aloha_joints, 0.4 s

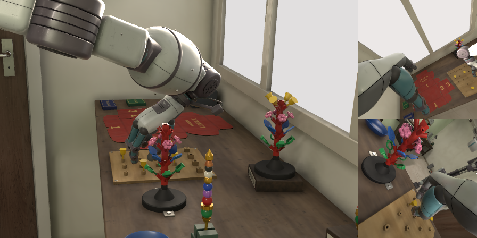R joints 91 21 -100 62 -66 106 12, 658 -100 51, -22 27 -94, -91 -41 10, 16, tips 22 33 153, 23 84 155, 9 54 93. L joints 90 52 -37 121 67 -110 51, 611 251 537, 0 0 -100, -100 0 0, 119, tips 22 14 152, 30 -130 154, 6 -130 154. Torso joints 528. Camera 481 -1182 463, 23 93 -27, 97 -24 2
[1.569, 0.910, -0.650, 2.115, 1.171, -1.916, 0.883, 1.00, 0.022, 0.014, 0.152, 0.030, -0.130, 0.154, 0.006, -0.130, 0.154, 1.589, 0.370, -1.749, 1.086, -1.146, 1.853, 0.211, 0.13, 0.022, 0.033, 0.153, 0.023, 0.084, 0.155, 0.009, 0.054, 0.093, 0.528]

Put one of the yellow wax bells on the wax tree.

[1.568, 0.910, -0.650, 2.114, 1.171, -1.916, 0.884, 1.00, 0.022, 0.014, 0.152, 0.030, -0.130, 0.154, 0.006, -0.130, 0.154, 1.585, 0.369, -1.749, 1.080, -1.150, 1.849, 0.204, 0.14, 0.021, 0.032, 0.153, 0.023, 0.084, 0.155, 0.009, 0.055, 0.093, 0.528]
